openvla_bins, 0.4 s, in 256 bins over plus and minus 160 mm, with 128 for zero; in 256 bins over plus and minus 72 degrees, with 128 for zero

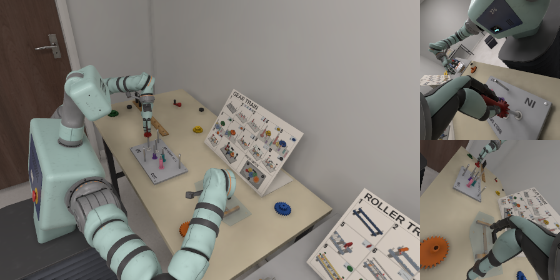R 0 198 886, -7 81 59, 2 -59 81, 81, tips 13 -10 103, 18 89 104, 3 90 105. L -279 -49 1191, -8 80 59, -28 -59 76, 6, tips 13 -28 104, 21 -46 106, 5 -48 105. Base. Camera 807, 7 -81 -59

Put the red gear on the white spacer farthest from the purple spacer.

128 128 128 128 128 128 255 128 128 128 128 128 128 128 128 128 128 130 130 123 128 128 0 128 128 128 128 128 128 128 128 128 128 128 128
